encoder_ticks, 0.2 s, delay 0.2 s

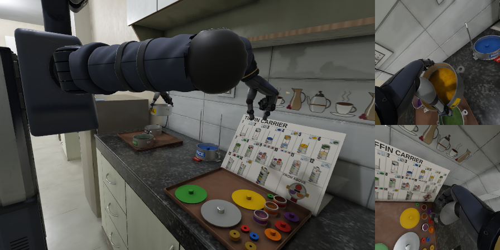R joints 96 71 -84 107 62 -85 65, 548 -406 317, 0 0 -100, 87 -50 0, 17, tips 16 24 125, 15 69 126, 6 43 74, -10 40 66, -21 39 59. L joints 69 57 -62 115 52 -79 53, 559 237 260, 5 0 -100, -100 2 -5, 96, tips 17 24 117, 22 -116 118, 4 -115 120, -13 -112 118, -28 -107 100. Torso joints 798. Base. Camera -26 -742 426, 61 76 -23, 78 -62 4
3143,2861,1090,3268,2750,1083,2785,17,16,24,125,15,69,126,6,43,74,-10,40,66,-21,39,59,2830,2693,1347,3361,2640,1144,2647,96,17,24,117,22,-116,118,4,-115,120,-13,-112,118,-28,-107,100,798,0,0,2048

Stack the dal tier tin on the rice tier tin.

3143,2862,1089,3269,2750,1084,2785,17,15,24,125,15,69,126,6,43,74,-10,40,65,-21,39,59,2925,2491,1314,3247,2615,1049,2690,96,12,11,121,20,-92,125,4,-102,123,-11,-102,121,-28,-107,100,798,0,0,2048
